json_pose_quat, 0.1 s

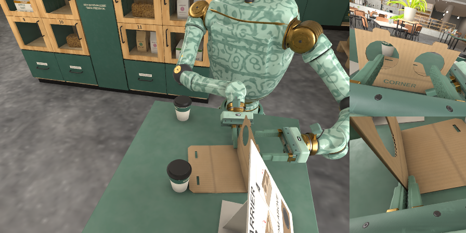R 511 220 18, 66 49 -57, 62 -78 5, 5. L 547 309 105, 61 -79 -3, -79 -61 0, 86. Base. Camera 1121 464 666, -58 -51 -63, -64 77 -3
{"right": {"position": [0.511, 0.220, 0.018], "rotation": [0.132, -0.832, -0.302, -0.447], "gripper": 0.005}, "left": {"position": [0.547, 0.309, 0.105], "rotation": [0.306, 0.643, -0.316, 0.627], "gripper": 0.086}, "base": [0.000, 0.000, 0.000]}

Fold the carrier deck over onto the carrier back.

{"right": {"position": [0.511, 0.220, 0.016], "rotation": [0.135, -0.833, -0.302, -0.444], "gripper": 0.006}, "left": {"position": [0.570, 0.278, 0.100], "rotation": [0.311, 0.633, -0.311, 0.637]}}
